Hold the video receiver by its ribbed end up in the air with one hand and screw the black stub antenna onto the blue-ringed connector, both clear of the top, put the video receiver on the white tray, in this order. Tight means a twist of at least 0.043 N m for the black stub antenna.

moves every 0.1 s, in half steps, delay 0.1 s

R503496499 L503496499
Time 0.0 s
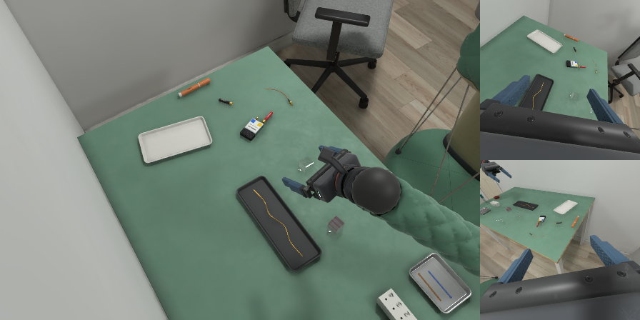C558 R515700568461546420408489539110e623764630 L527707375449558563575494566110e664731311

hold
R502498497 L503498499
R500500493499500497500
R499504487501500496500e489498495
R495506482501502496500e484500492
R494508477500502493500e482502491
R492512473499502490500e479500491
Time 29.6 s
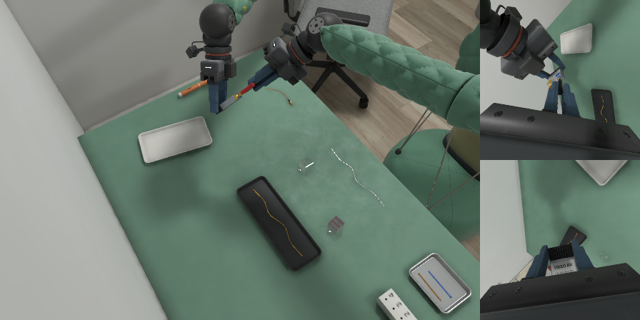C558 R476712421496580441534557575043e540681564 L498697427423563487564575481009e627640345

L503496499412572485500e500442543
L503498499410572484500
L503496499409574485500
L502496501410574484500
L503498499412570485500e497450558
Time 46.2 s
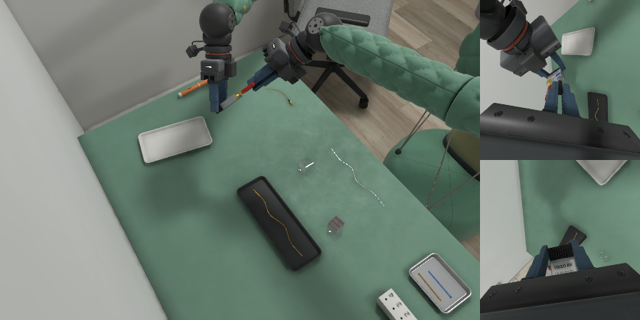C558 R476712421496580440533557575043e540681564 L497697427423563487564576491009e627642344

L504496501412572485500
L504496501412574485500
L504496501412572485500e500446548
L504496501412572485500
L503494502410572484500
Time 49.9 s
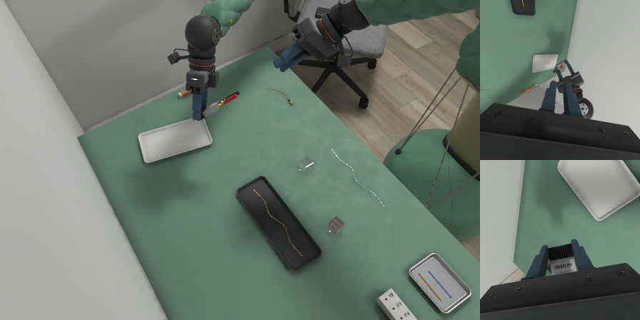C558 R460723425486586451516551585043e538682557 L514684430423562486442422476015e650585380

R427542519522486532500
R427544516522486532500
R427548516522486532500
R428550515522486532500
R431550514522486532500
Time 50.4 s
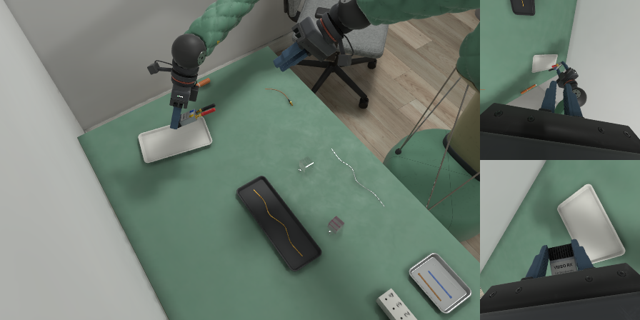C558 R440736429468588465493534594043e537683549 L514684430423562486442422477015e651584380

R435552515523486530500
R441556514523486530500
R455554511520486528500
R466556508518488527500e498524460
R481552504515490524500
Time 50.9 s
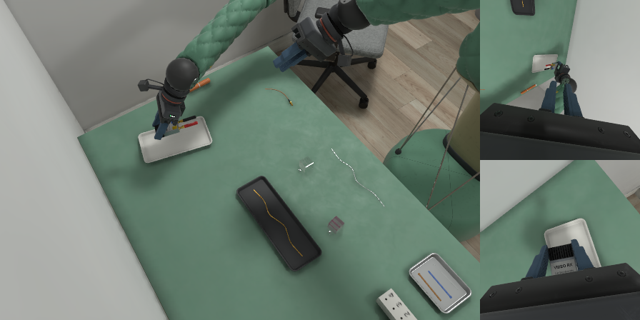C558 R423753433449583478474510596043e536688540 L514684430423562486442422477015e651584380

R492550502515490522500
R501542503510494514500
R502538501
R503528499
R503520499
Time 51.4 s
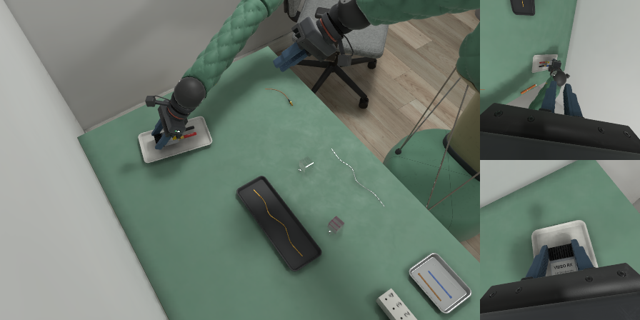C558 R422764433441579481469500595043e536691538 L514684430423562486442422477015e651584380

R504512501
R504504501
hold
hold
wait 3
L503498499
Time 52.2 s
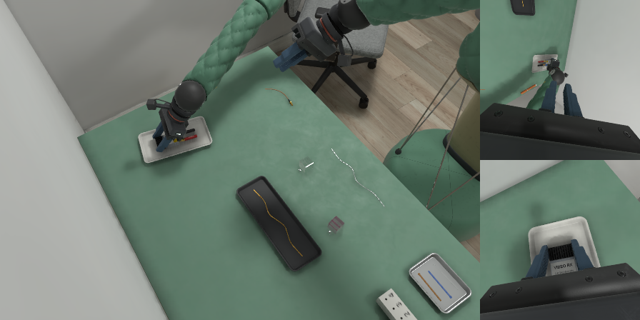C558 R422766433442579481469500595043e536693537 L514684430423562486442422477015e651585380

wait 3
R503498499502500501513
hold
hold
R503496499499500502500
hold
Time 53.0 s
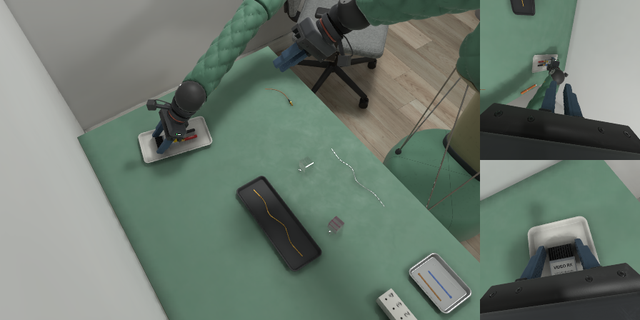C558 R422767433442579481469499595056e536693537 L514684430423562486442422477015e650585380

L504496498
R503486499
R503470499
R511450502
R520436506
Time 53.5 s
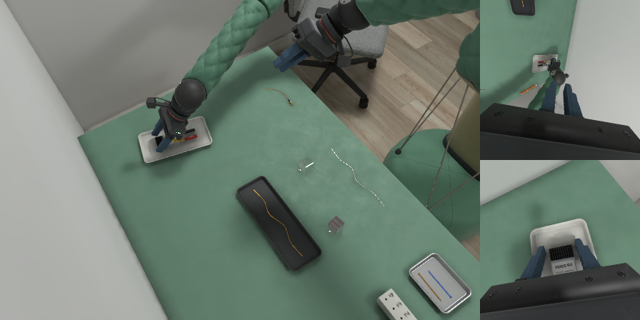C558 R422763433441579481469499595056e536692538 L514684430423562486442422477015e651585380

R531422511
R540414512
R544414513e502466523
R539426509e503468517
R529446507
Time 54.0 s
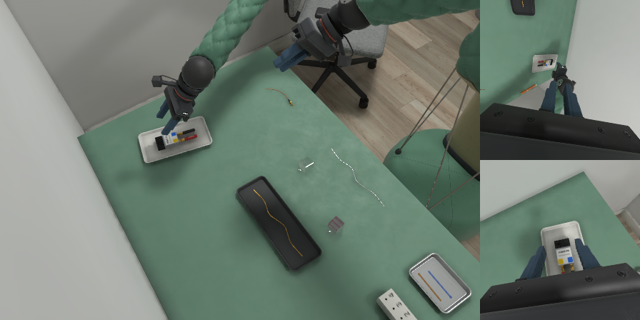C558 R431744436441578481469499595056e537683548 L514684430423562486442422477015e651585380

R515472503
hold
hold
hold
hold
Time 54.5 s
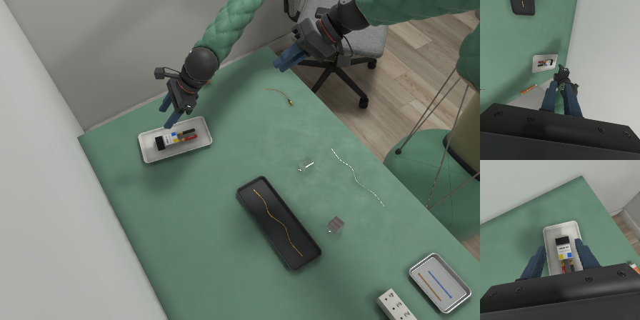C558 R433739437441579481469499595056e537679551 L514684430423562486442422477015e651585380

hold
R504496501
hold
hold
hold
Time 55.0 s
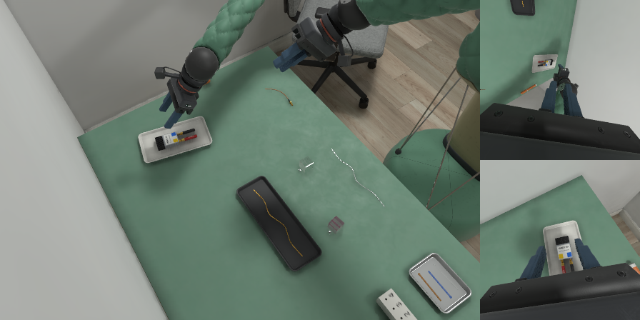C558 R433739437441579481469499595056e537679551 L514684430423562486442422477015e651585380

hold
hold
hold
hold
hold
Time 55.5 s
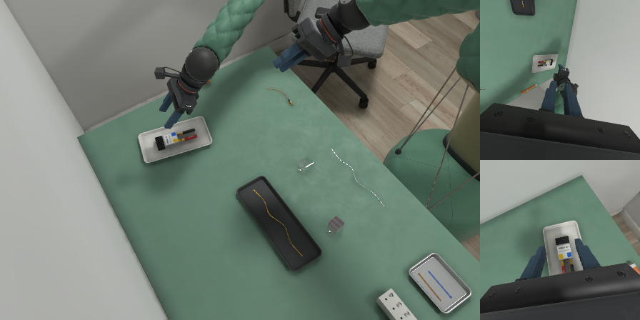C558 R433739437441579481469499595056e537679551 L514684430423562486442422477015e651585380

done
